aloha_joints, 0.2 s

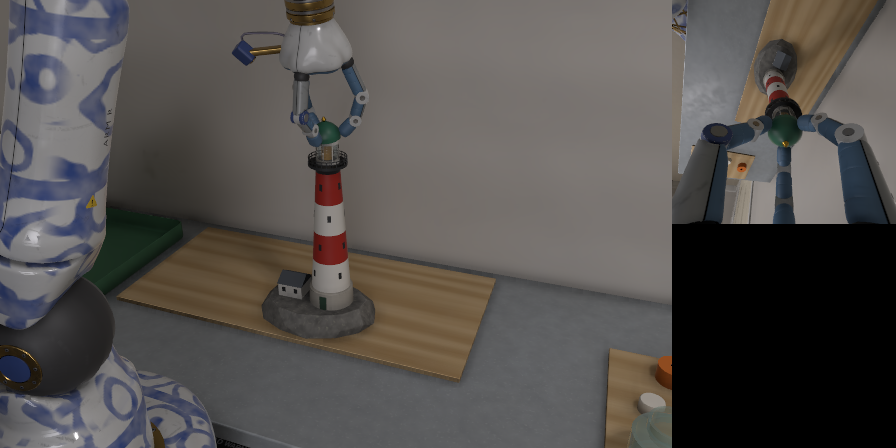R joints 76 12 73 93 -12 74 4, 479 -93 313, 16 -1 -99, 98 -10 16, 35, tips 0 -24 146, 22 13 146, -23 13 146. Torso joints 478. Base. Camera -274 -427 571, 83 35 -44, 38 -92 -2
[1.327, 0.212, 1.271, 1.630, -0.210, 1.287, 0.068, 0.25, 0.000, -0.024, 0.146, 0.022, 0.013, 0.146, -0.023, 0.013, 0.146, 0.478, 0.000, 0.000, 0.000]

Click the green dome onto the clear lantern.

[1.314, 0.222, 1.264, 1.628, -0.220, 1.285, 0.074, 0.14, 0.000, -0.011, 0.141, 0.005, 0.003, 0.138, -0.007, 0.004, 0.138, 0.478, 0.000, 0.000, 0.000]
